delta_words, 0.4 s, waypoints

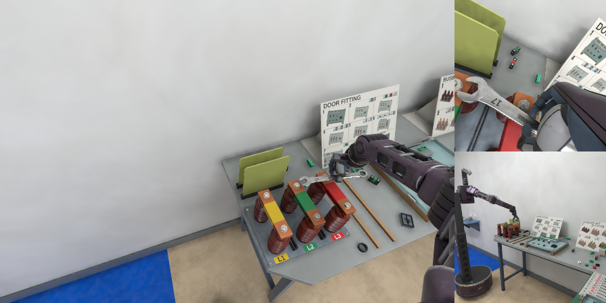R 358 627 426, -7 94 -33, 5 34 94, 5, tips 14 26 91, 15 49 90, 5 38 53, -9 36 48, -18 32 46. Base. Head -9 49. Camera 821, 0 75 66, 100 0 0

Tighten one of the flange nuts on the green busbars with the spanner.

R down 8 tipaway 0 close 5t501509495i501493497m500500501r500500500l501500500 B500500500
